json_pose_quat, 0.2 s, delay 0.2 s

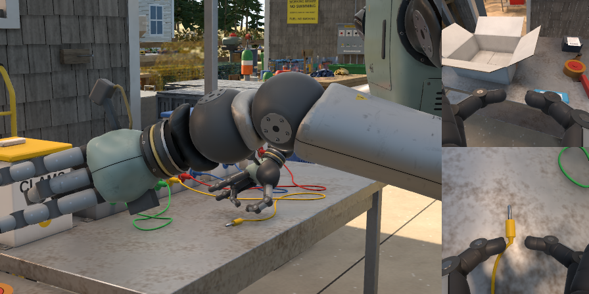R 365 -525 839, 51 46 -72, 76 -63 14, 22, tips 0 -21 129, 23 102 130, 0 19 131, -23 102 129. L 576 386 1101, 90 -20 -39, -27 -95 -15, 22, tips 0 21 129, 23 -99 132, 0 -19 131, -23 -100 131. Base. Camera 339 1092 1286, 5 -98 -17, -100 -5 0
{"right": {"position": [0.365, -0.525, 0.839], "rotation": [0.098, -0.829, -0.417, -0.359], "gripper": 0.022, "thumb": [0.000, -0.021, 0.129], "index": [0.023, 0.102, 0.130], "middle": [0.000, 0.019, 0.131], "ring": [-0.023, 0.102, 0.129]}, "left": {"position": [0.576, 0.386, 1.101], "rotation": [0.017, 0.818, -0.156, 0.554], "gripper": 0.022, "thumb": [0.000, 0.021, 0.129], "index": [0.023, -0.099, 0.132], "middle": [0.000, -0.019, 0.131], "ring": [-0.023, -0.100, 0.131]}, "base": [0.000, 0.000, 0.000]}

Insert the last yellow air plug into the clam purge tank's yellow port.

{"right": {"position": [0.373, -0.514, 0.813], "rotation": [0.096, -0.833, -0.412, -0.355], "gripper": 0.021, "thumb": [0.000, -0.021, 0.128], "index": [0.023, 0.103, 0.129], "ring": [-0.023, 0.103, 0.129]}, "left": {"index": [0.023, -0.103, 0.128], "ring": [-0.023, -0.103, 0.129]}}
